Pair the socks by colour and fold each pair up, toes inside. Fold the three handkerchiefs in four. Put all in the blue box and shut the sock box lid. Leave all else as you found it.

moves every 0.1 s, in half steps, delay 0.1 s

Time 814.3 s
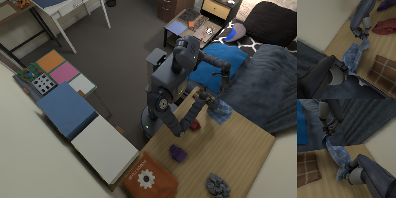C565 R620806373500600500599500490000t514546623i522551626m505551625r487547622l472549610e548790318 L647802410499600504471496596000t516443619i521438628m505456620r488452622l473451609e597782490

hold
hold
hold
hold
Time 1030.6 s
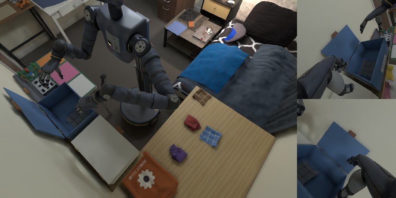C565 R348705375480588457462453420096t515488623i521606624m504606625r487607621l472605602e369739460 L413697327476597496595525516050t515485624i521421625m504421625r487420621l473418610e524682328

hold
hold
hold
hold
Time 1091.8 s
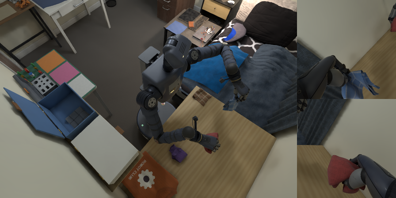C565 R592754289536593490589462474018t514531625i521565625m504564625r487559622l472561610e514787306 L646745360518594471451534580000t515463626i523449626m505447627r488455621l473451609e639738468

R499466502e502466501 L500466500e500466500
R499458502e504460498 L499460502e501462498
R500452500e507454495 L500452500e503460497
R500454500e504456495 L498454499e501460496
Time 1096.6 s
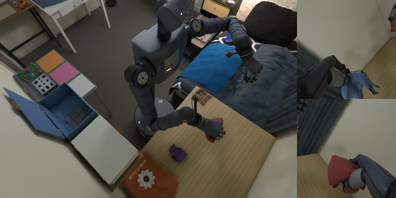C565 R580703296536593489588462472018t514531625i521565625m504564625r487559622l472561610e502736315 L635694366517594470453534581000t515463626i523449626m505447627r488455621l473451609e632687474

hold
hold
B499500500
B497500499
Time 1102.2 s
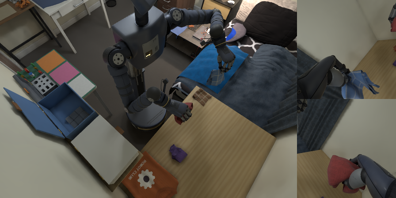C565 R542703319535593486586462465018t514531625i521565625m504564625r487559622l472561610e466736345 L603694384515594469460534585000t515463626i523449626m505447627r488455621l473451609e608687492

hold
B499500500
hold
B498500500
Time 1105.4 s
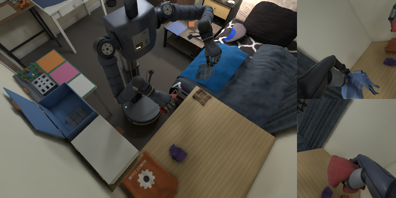C565 R523703333534593484584462461018t514531625i521565625m504564625r487559622l472561610e448736362 L587694395513594468463534586000t515463626i523449626m505447627r488455621l473451609e596687503

hold
B499500495
B500500480
L500500497 B500500463
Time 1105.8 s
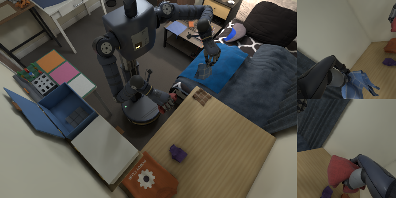C565 R521703333534593484583462460018t514531625i521565625m504564625r487559622l472561610e446736363 L585694394513594468464534587000t515463626i523449626m505447627r488455621l473451609e596687503

R495500496 B500500452
L494498495 B500500453
B500500464
B500500483
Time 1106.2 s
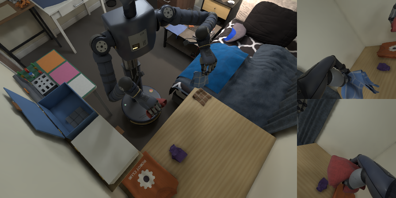C565 R501703325532593479577462448018t514531625i521565625m504564625r487559622l472561610e432736367 L574694376508594467477534591000t515463626i523449626m505447627r488455621l473451609e601687482

R506498505 L505500507
B500500501
B500500499
L498500499 B500500497
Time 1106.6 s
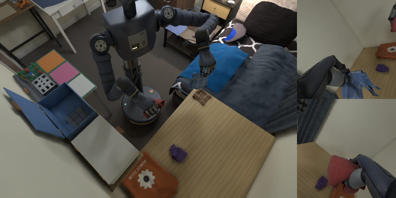C565 R502703326531593479576462448018t514531625i521565625m504564625r487559622l472561610e432736367 L575694377508594466478534591000t515463626i523449626m505447627r488455621l473451609e601687481

B500500495
B500500494
B500500493
B500500492
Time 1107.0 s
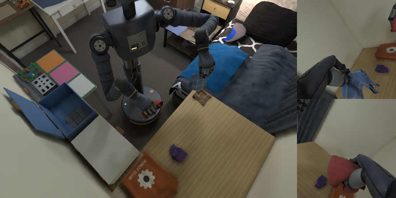C565 R499703325531593478576462447018t514531625i521565625m504564625r487559622l472561610e431736367 L573694374507594467479534592000t515463626i523449626m505447627r488455621l473451609e602687480

B500500491
B500500491
B500500490
B500500489
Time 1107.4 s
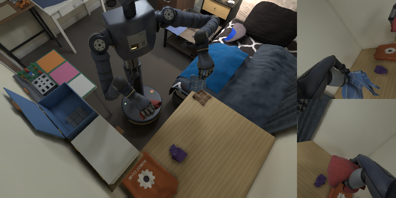C565 R496703324530593477574462445018t514531625i521565625m504564625r487559622l472561610e428736368 L571694372506594466482534592000t515463626i523449626m505447627r488455621l473451609e602687476

B500500488
B500500488
B500500487
B500500486
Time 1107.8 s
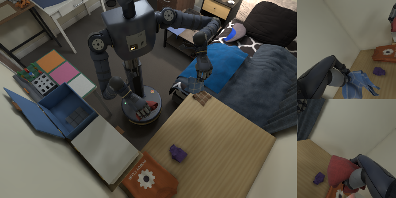C565 R491703323530593476572462442018t514531625i521565625m504564625r487559622l472561610e425736369 L568694368505594466485534593000t515463626i523449626m505447627r488455621l473451609e603687471

B500500485
B500500485
B500500484
B500500484
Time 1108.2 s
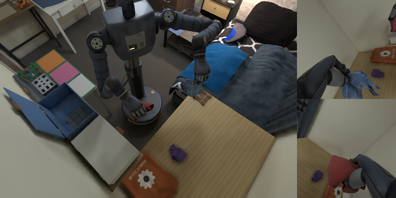C565 R484703322528593475569462439018t514531625i521565625m504564625r487559622l472561610e421736371 L563694363504594466489534593000t515463626i523449626m505447627r488455621l473451609e603687465

B500500484
B500500483
B500500482
B500500482
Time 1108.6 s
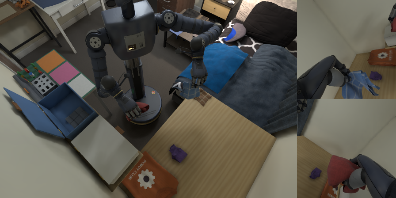C565 R477703321527593473566462435018t514531625i521565625m504564625r487559622l472561610e416736374 L558694358502594466495534594000t515463626i523449626m505447627r488455621l473451609e604687456

B500500483
B500500483
B500500482
B500500482
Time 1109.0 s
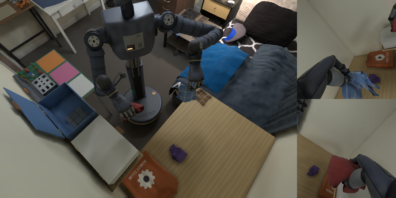C565 R470703321526593472562462432018t514531625i521565625m504564625r487559622l472561610e412736376 L553694353500594466499534594000t515463626i523449626m505447627r488455621l473451609e603687450

B500500482
B500500482
B500500482
B500500483
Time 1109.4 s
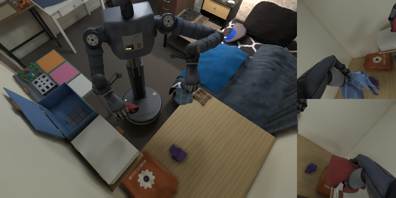C565 R463703321524593471559462428018t514531625i521565625m504564625r487559622l472561610e408736379 L547694349498594466505534594000t515463626i523449626m505447627r488455621l473451609e603687443

B500500483
B500500484
B500500484
B500500484
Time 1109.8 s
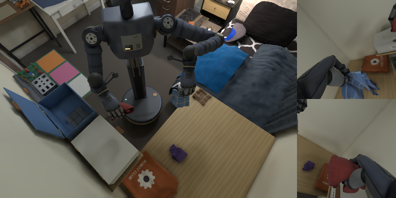C565 R456703321523593470555462425018t514531625i521565625m504564625r487559622l472561610e404736382 L541694345496594466509534593000t515463626i523449626m505447627r488455621l473451609e602687435

B500500485
B500500486
B500500486
B500500486
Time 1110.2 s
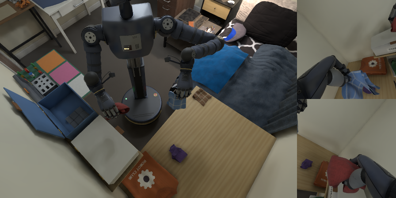C565 R449703321521593468551462423018t514532625i521565625m504564625r487559622l472561610e400736386 L535694341495594466514534593000t515463626i523449626m505447627r488455621l473451609e600687427

B500500487
B500500488
B500500489
B500500490
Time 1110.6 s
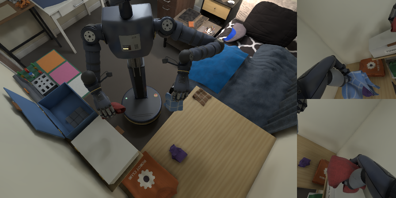C565 R443703322520593468548462421018t514532625i521565625m504564625r487559622l472561610e397736388 L531694338493594466518534592000t515463626i523449626m505447627r488455621l473451609e599687422

B500500491
B500500491
B500500492
B500500493
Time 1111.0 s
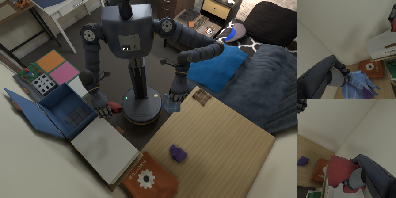C565 R440703323519593467546462420018t514532625i521565625m504564625r487559622l472561610e396736390 L528694337492594467520534592000t515463626i523449626m505447627r488455621l473451609e598687420

B500500495
B500500496
B500500497
B500500497
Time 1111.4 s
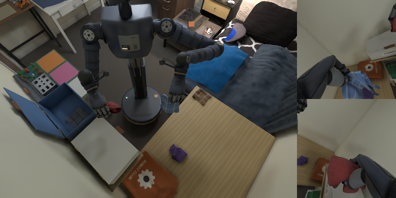C565 R438703323518593467545462419018t514532625i521565625m504564625r487559622l472561610e394736391 L526694335492594467521534591000t515463626i523449626m505447627r488455621l473451609e598687417

hold
hold
B500500499
B500500497
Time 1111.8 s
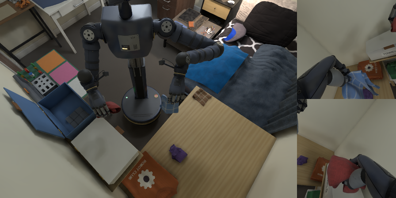C565 R437703323518593467544462419018t514532625i521565625m504564625r487559622l472561610e394736391 L526694335492594467522534591000t515463626i523449626m505447627r488455621l473451609e597687416

B500500494
B500500492
B500500490
B500500488
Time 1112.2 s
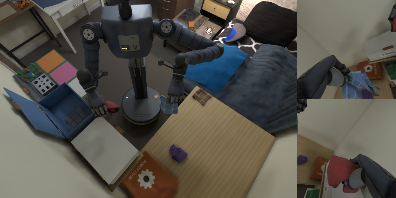C565 R435703324518593467543462418018t514532625i521565625m504564625r487559622l472561610e393736392 L523694334491594467523534591000t515463626i523449626m505447627r488455621l473451609e597687414

B500500486
B500500485
B500500485
B500500484
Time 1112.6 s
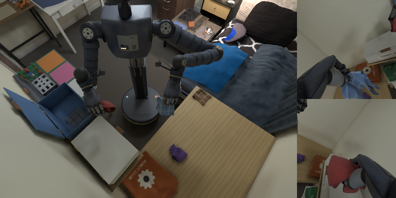C565 R429703325516593466539462416018t514532625i521565625m504564625r487559622l472561610e391736395 L518694332490594467527534590000t515463626i523449626m505447627r488455621l473451609e595687409

B500500483
B500500483
B500500484
B500500484
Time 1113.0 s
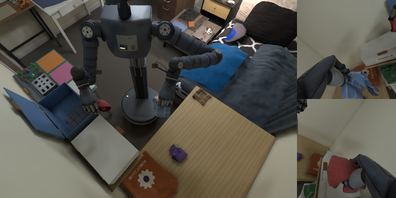C565 R423703327514593465535462414018t514532625i521565625m504564625r487559622l472561610e388736399 L512694329488594468532534588000t515463626i523449626m505447627r488455621l473451609e592687403

B500500484
B500500486
B500500487
B500500489
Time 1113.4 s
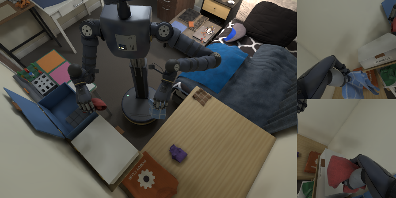C565 R417703329513593464531462413018t514532625i521565625m504564625r487559622l472561610e385736403 L506694327487594468536534587000t515463626i523449626m505447627r488455621l473451609e590687397

B500500491
B500500493
B500500494
hold
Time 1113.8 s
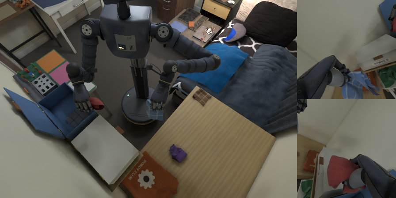C565 R413703330512593464529462412018t514532625i521565625m504564625r487559622l472561610e383736405 L502694326486594469538534586000t515463626i523449626m505447627r488455621l473451609e588687393

hold
B500500498
B500500496
B500500494
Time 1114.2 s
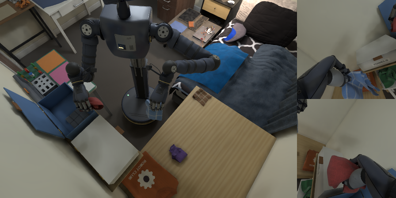C565 R412703331512593464528462412018t514532625i521565625m504564625r487559622l472561610e383736406 L501694326485594469539534585000t515463626i523449626m505447627r488455621l473451609e587687391

B500500492
B500500489
B500500487
B500500486
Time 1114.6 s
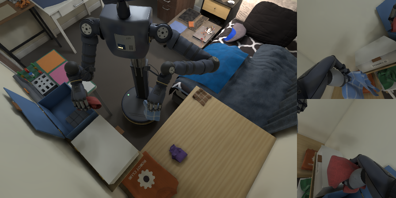C565 R409703332511593464526462411018t514532625i521565625m504564625r487559622l472561610e382736408 L498694325485594469541534584000t515463626i523449626m505447627r488455621l473451609e586687389

B500500485
B500500484
B500500484
B500500484
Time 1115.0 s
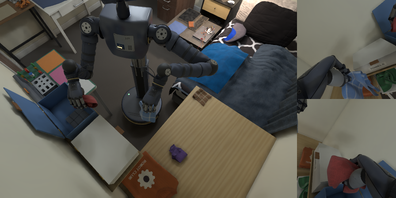C565 R403703335509593463521462410018t514532625i521565625m504564625r487559622l472561610e380736411 L491694323483594470545534582000t515463626i523449626m505447627r488456621l473451609e582687383

B500500483
B500500483
B500500484
B500500486
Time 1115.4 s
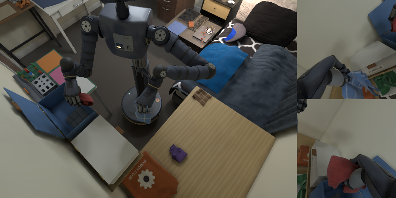C565 R396703339507593463516462409018t514532625i521565625m504564625r487559622l472561610e377736417 L484694322482594471550534580000t515463626i523449626m505447627r488456621l473451609e578687376

B500500487
B500500488
B500500489
B500500492
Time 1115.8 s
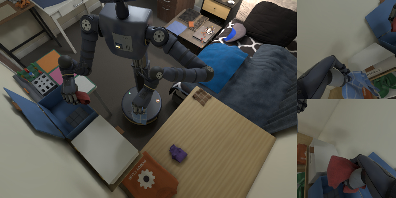C565 R392703341506593463513462408018t514532625i521565625m504564625r487559622l472561610e376736419 L479694321481594472552534578000t515463626i523449626m505447627r488456621l473451609e575687373

B500500494
B500500496
hold
B500500499
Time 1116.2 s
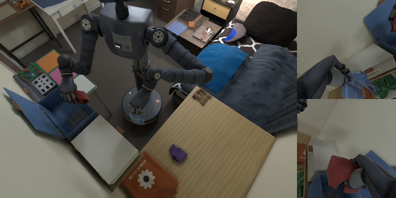C565 R390703342505593462512462408018t514532625i521565625m504564625r487559622l472561610e375736421 L477694321480594472554534577000t515463626i523449626m505447627r488456621l473451609e573687371

B500500498
B500500495
B500500492
B500500490
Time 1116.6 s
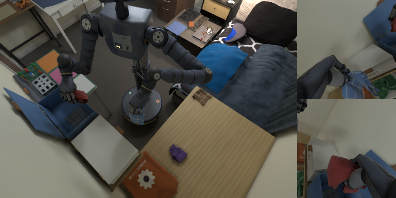C565 R389703343504593462510462408018t514532625i521565625m504564625r487559622l472561610e374736423 L475694321480594472555534576000t515463626i523449626m505447627r488456621l473451609e572687369

B500500488
B500500487
B500500485
B500500484
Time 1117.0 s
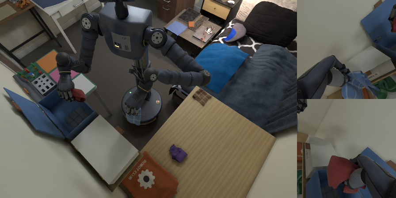C565 R385703346503593462507462408018t514532625i521565625m504564625r487559622l472561610e373736425 L470694321479594473557534575000t515463626i523449626m505447627r488456621l473451609e570687366

B500500484
B500500484
B500500483
B500500483
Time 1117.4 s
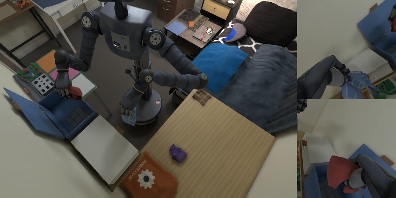C565 R379703350501593462503462407018t514532625i521565625m504564625r487559622l472561610e372736430 L463694321478594474561534572000t515463626i523449626m505447627r488456621l473451609e565687361

B500500484
B500500485
B500500486
B500500487
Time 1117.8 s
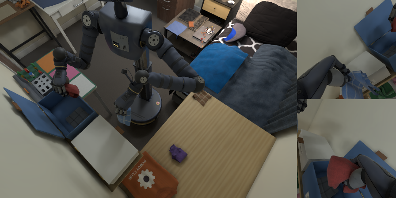C565 R374703354499593462498462407018t514532625i521565625m504564625r487559622l472561610e371736434 L457694321476594475564534569000t515463626i523449626m505448627r488456621l473451609e560687356

B500500489
B500500491
B500500493
B500500495
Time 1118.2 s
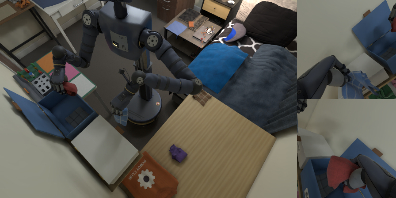C565 R371703357498593462495462408018t514532625i521565625m504564625r487559622l472561610e370736438 L452694321476594476567534566000t515463626i523449626m505448627r488456621l473451609e556687352

hold
B500500499
B500500498
B500500495
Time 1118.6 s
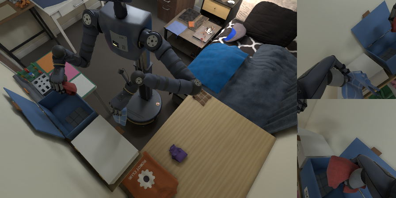C565 R370703358498593462494462408018t514532625i521565625m504564625r487559622l472561610e370736438 L451694321475594476567534566000t515463626i523449626m505448627r488456621l473451609e555687352

B500500493
B500500491
B500500489
B500500487
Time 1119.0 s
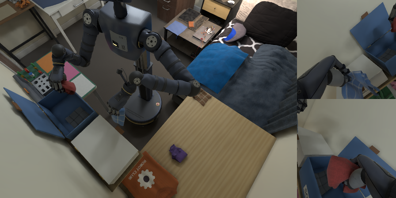C565 R368703361497593462492462408018t514532625i521565625m504564625r487559622l472561610e369736441 L448694322475594477569534564000t515463626i523449626m505448627r488456621l473451609e552687349

B500500486
B500500485
B500500484
B500500483
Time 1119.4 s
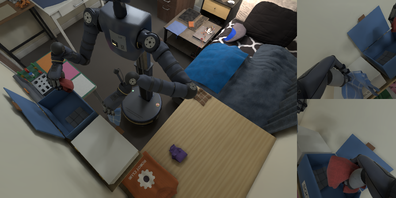C565 R364703364495593462488462408018t514532625i521565625m504564625r487559622l472561610e369736444 L442694322474594478571534561000t515463626i523449626m505448627r488456621l473451609e549687346

B500500483
B500500483
B500500484
B500500485
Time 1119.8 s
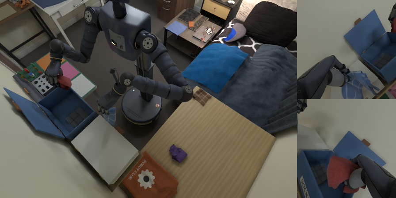C565 R359703370493593463484462409018t514532625i521565625m504564625r487559622l472561610e368736449 L435694324473594479574534557000t515463626i523449626m505448627r488456621l473451609e543687342

B500500486
B500500487
B500500489
B500500491
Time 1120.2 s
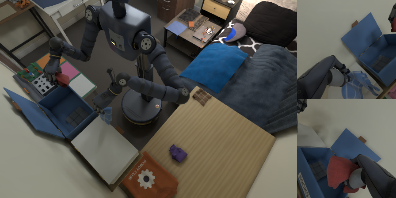C565 R356703374492593463480462410018t514532625i521565625m504564625r487559622l472561610e368736453 L430694325472594480577534554000t515463626i523449626m505448627r488456621l473451609e538687339

B500500494
B500500496
hold
B500500492
